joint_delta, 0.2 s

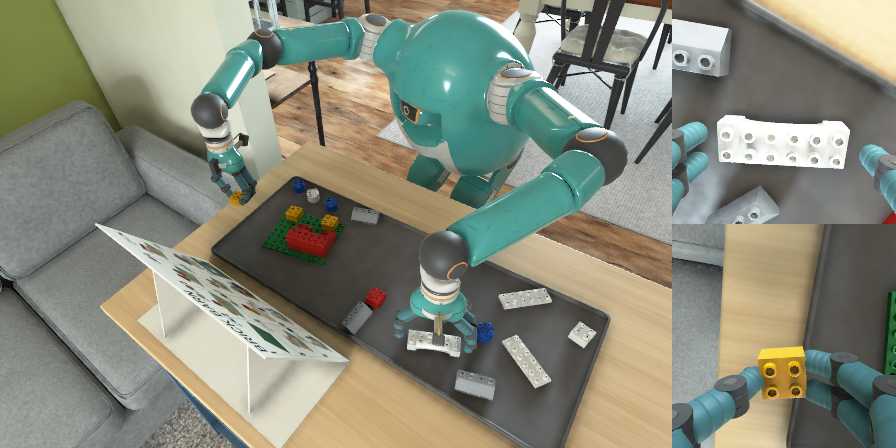R joints 127 44 -86 58 103 -90 -74, 655 -120 73, 0 0 -100, -41 91 0, 25, tips 0 -22 145, 12 20 146, -12 21 145. L joints 124 86 -100 77 -73 82 -37, 574 444 38, -1 1 -100, 62 -78 -2, 108, tips 0 63 146, 12 -62 147, -12 -62 146. Torso joints 335. Base. Camera 921 679 775, -39 -57 -72, -77 63 -8

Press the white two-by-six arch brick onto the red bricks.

R500500500500500500500485t500531486i500473487m500475489 L494500500502499493501501i500500500m500500500 B500500500
